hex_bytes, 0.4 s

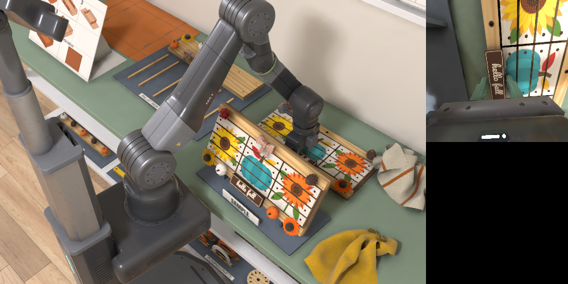R 249 1186 1040, 1 100 0, 70 0 72, 42. Base. Camera 1229, -1 73 68, 100 2 0

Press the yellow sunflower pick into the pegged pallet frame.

7FA7FE5898008008009E8800800800
